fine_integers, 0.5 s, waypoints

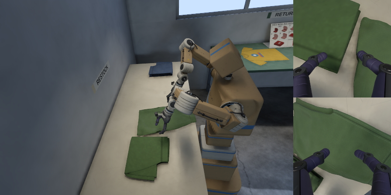R 378 -93 930, 33 11 -94, -81 -48 -34, 50, tips 0 -34 146, 0 33 146. L 451 200 931, 44 18 -88, 46 -89 5, 62, tips 0 40 146, 0 -39 146. Base. Camera 307 896 1790, 21 -75 -63, -98 -18 -11
37783,-9289,93007,-24757,14238,-3417,5020,0,-3363,14563,0,3317,14633,45143,19956,93114,-28911,-7150,-7448,6163,0,3954,14617,0,-3868,14627,0,0,0

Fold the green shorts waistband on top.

42730,-10782,90586,-28265,6651,-4996,5016,0,-3372,14560,0,3328,14625,44547,14645,90474,-29535,-5133,-7010,6237,0,3997,14606,0,-3830,14629,4,-7,2
